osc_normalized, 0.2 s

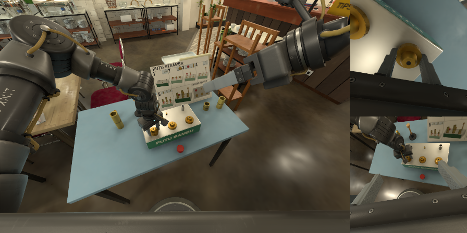R 383 -117 480, 45 58 -68, 68 -71 -16, 110. L 488 109 107, 0 0 -100, -68 74 0, 44. Base. Camera 128 -1 647, 65 0 -76, -1 -100 0

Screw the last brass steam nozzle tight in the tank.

[0.000, 0.000, 0.000, 0.000, 0.000, 0.000, -1.00, 0.000, 0.000, 0.000, 0.000, 0.000, -0.567, 0.38, 0.000, 0.000, 0.000]
